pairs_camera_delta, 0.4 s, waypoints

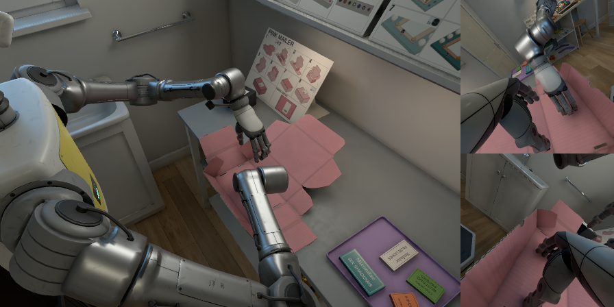R 60 153 998, 8 68 73, -52 -59 62, 92, tips 10 -2 133, 25 105 135, 5 106 135, -11 105 131. L 63 -14 990, 5 70 71, -61 -54 58, 82, tips 11 -4 135, 25 -101 136, 6 -104 135, -11 -105 131. Base. Camera 1637, -7 -70 -71

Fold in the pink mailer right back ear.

R: position x=-1 y=+4 z=+3 rotation rx=-0.9 ry=-0.2 rz=+0.0 grip=-1 thumb thumb_x=+0 thumb_y=+0 thumb_z=+0 index index_x=+0 index_y=+0 index_z=+0 middle middle_x=+2 middle_y=-1 middle_z=+1 ring ring_x=+0 ring_y=+1 ring_z=+0 | L: position x=+19 y=+73 z=+61 rotation rx=+0.2 ry=+0.2 rz=-0.8 grip=+9 thumb thumb_x=-1 thumb_y=+6 thumb_z=-1 index index_x=+0 index_y=-3 index_z=-1 middle middle_x=+0 middle_y=-2 middle_z=+0 ring ring_x=+0 ring_y=+0 ring_z=+0 | base forward=+0 left=+0 turn_left=+0.0
